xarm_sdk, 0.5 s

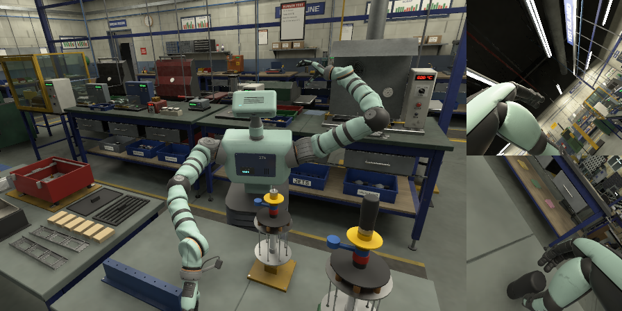R 735 -116 73, 0 0 -100, 100 0 0, 43, tips 12 12 104, 20 67 105, 6 67 105. L -152 209 661, -38 -78 -50, 25 43 -87, 81, tips 13 10 103, 18 -89 104, 3 -90 105. Base. Camera 1229 134 812, -90 -19 -39, -19 98 -4
right.set_servo_cartesian([735.2, -116.1, 72.6, -179.8, 0.2, 90.0])
right.set_gripper_position(450)
right.move_thumb(12.3, 11.8, 104.4)
right.move_index(20.1, 66.9, 105.3)
right.move_middle(5.6, 67.3, 105.3)
left.set_servo_cartesian([-151.9, 209.1, 660.5, -119.9, 1.7, 152.9])
left.set_gripper_position(850)
left.move_thumb(12.8, 10.3, 103.3)
left.move_index(17.8, -89.0, 104.3)
left.move_middle(3.4, -89.5, 105.2)
base.move(0.0, 0.0, 0.0)

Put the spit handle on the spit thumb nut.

right.set_servo_cartesian([735.6, -116.5, 55.0, -179.8, 0.2, 90.0])
right.set_gripper_position(282)
right.move_thumb(12.4, 19.6, 104.4)
right.move_index(20.1, 57.7, 105.4)
right.move_middle(5.5, 58.0, 105.3)
left.set_servo_cartesian([-152.2, 208.9, 660.6, -119.9, 1.7, 152.9])
left.move_thumb(12.7, 10.3, 103.3)
base.move(0.1, -0.2, 0.0)
